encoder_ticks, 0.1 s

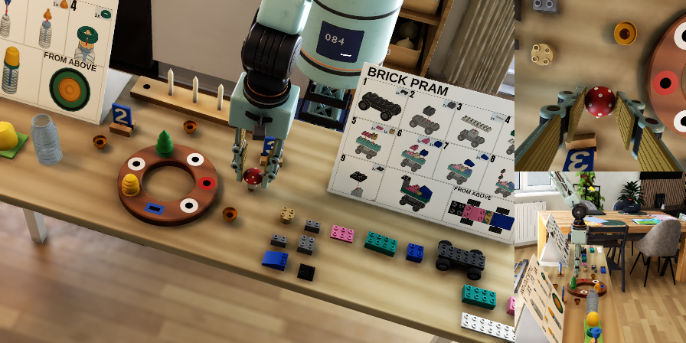R joints 6 42 104 0 35 -6, 795 -83 59, 0 0 -100, 0 -100 0, 42. Torso joints 154. Camera 1690 69 1123, -64 -10 -76, -27 96 10
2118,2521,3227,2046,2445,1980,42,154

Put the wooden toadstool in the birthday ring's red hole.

2122,2512,3224,2047,2456,1976,37,154
